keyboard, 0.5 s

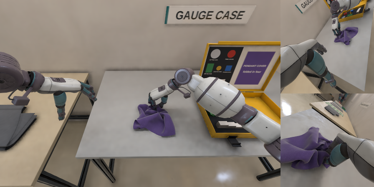R 97 571 463, -2 100 0, -100 -2 3, 1, tips 21 41 154, 30 61 155, 6 62 155. L -264 397 326, 0 100 0, -67 -1 -74, 119, tips 21 14 152, 30 -130 153, 6 -130 155. Base. Head 0 45. Camera 593, 0 70 71, 100 0 0

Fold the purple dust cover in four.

R> a1 r29 x1 thumb 4 37 -18 index -2 -24 -13 middle 1 -11 -8
